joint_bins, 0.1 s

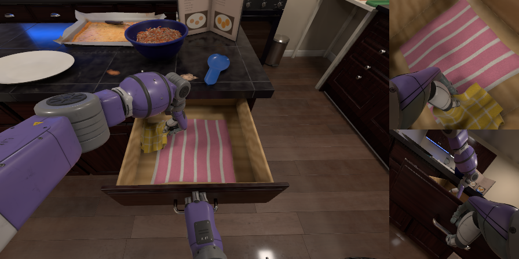R joints 35 29 -93 137 -51 -95 74, 252 4 834, 37 6 -93, 91 14 38, 29, tips 15 25 124, 21 69 125, 4 69 125, -12 69 122. L joints 94 10 -90 50 72 -78 -47, 563 114 792, -1 68 -73, -1 73 68, 0, tips 15 -39 125, 22 -52 126, 2 -49 125, -12 -47 122. Torso joints 439. Base. Head 0 52. Camera 159 0 1316, 62 0 -78, 0 -100 0

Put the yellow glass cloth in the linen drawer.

128 128 128 128 128 128 128 78 128 128 128 128 128 128 128 128 128 128 128 128 128 123 128 123 128 128 128 0 128 128 128 128 128 128 128 128 128 128 128 128 128 128 128 128 128 128
